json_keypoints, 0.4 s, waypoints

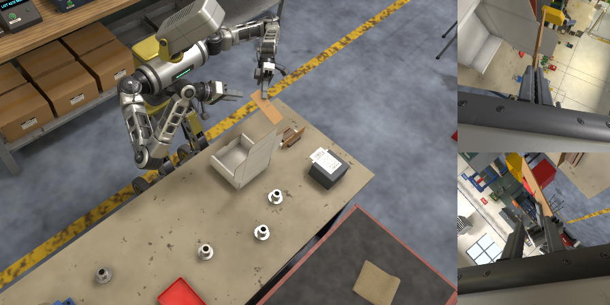R 399 12 337, 44 82 -38, -52 -11 -85, 30. L 436 131 279, 61 -73 -31, 26 -19 95, 2. Base. Camera 1026 -787 1429, -35 45 -82, 71 70 8
{"right": {"points": [345.9, -86.1, 382.1, 411.5, 14.5, 357.8, 385.6, 8.9, 315.7]}, "left": {"points": [362.5, 218.5, 316.1, 438.7, 129.0, 289.4, 433.0, 133.2, 268.5]}, "base": [0.0, 0.0, 0.000]}

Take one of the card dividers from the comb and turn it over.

{"right": {"points": [345.9, -86.7, 382.1, 411.4, 14.0, 357.8, 385.5, 8.4, 315.7]}, "left": {"points": [344.1, 177.6, 346.2, 431.8, 102.1, 313.1, 422.7, 102.0, 295.3]}, "base": [0.0, 0.0, -0.001]}
